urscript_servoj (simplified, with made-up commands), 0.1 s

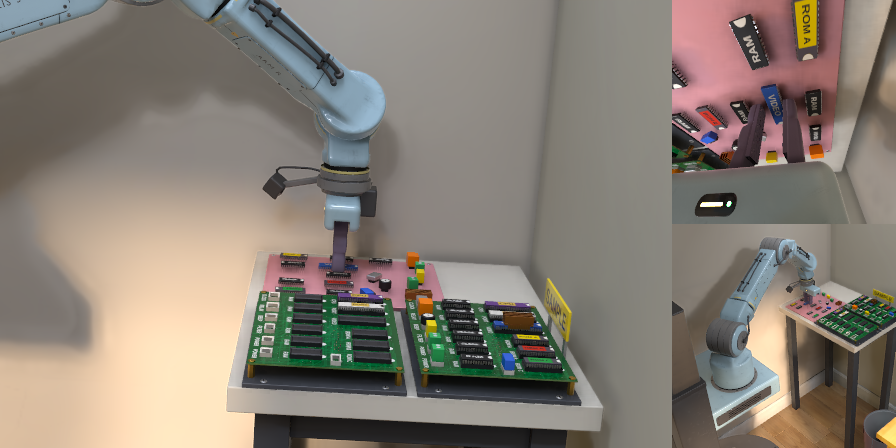R joints -25 63 -2 65 -14 61 7, 661 264 17, -1 0 -100, 1 100 0, 21. Torso joints 420. Camera 630 -1143 416, 2 97 -24, 100 0 6
servoj([-0.4299, 1.1007, -0.0341, 1.1394, -0.2418, 1.0614, 0.1147])
rq_move(179)
set_torso([0.420])

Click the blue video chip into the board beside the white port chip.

servoj([-0.4301, 1.1010, -0.0340, 1.1400, -0.2417, 1.0604, 0.1152])
rq_move(254)
